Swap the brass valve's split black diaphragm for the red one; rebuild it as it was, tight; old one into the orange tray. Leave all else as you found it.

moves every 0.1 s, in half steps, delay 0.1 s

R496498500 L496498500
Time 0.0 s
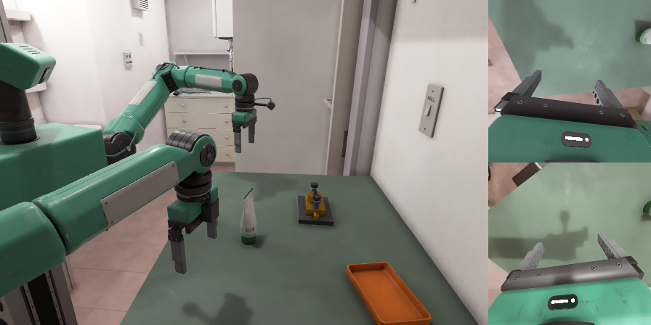C521 R476600379500600501539499592110e420555305 L500585509500600500461500408110e423528563

R496494500 L496492500
R498482500e502486502 L496480500e504482498
R498466498e502468502 L496466498e506466499
R496452498e502458502 L496454498e506456497
R496446498e502456502 L496444500e504454496
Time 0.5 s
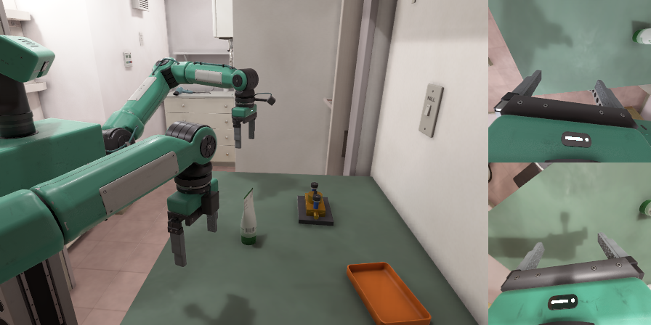C521 R476593379500600501539499592110e420549305 L500578509500600500461500408110e423522562

R496448500e502456502 L496446500e504454496
R496454500e502458502 L496454500e504456496
R496460500e502462502 L498460500e506460499
R498458498e502460502 L498458498e506458499
R498458498e502460502 L496458498e506458499
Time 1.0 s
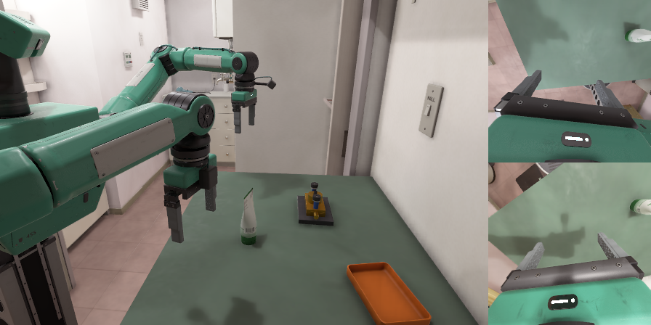C521 R476582379500600501539499592110e420539305 L500567509500600500461500408110e423513562

R496462498e502462500 L496460498e504458498
R496472500e502468500 L496470500e506464501
R496486500
hold
hold
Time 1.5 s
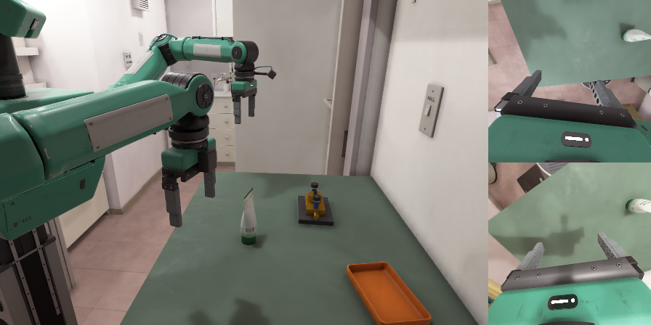C521 R476575379500600501539499592110e420530305 L500560509500600500461500408110e423504563

hold
hold
hold
B501501506
B502503516
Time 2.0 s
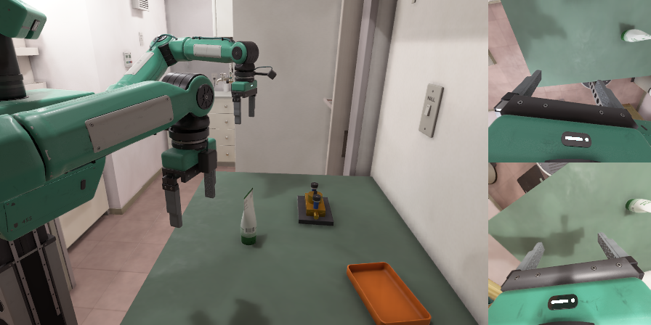C521 R476575379500600501539499592110e420530305 L500560509500600500461500408110e423504563

B504504527
B505506538
B506508548
B507510556
B508511563
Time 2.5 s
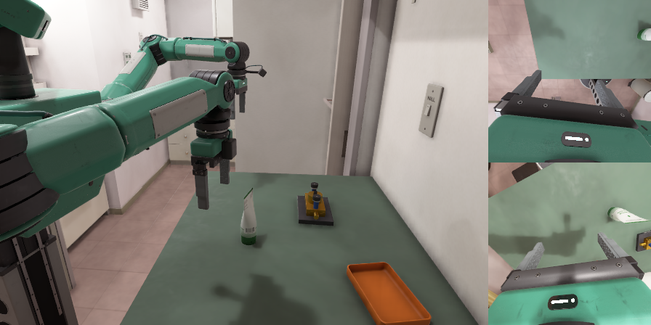C521 R485575399500600501526499597110e438530316 L491560531500600500474500404110e410504572

B508511570
B509512574
B510513577
B510513578
B509513577
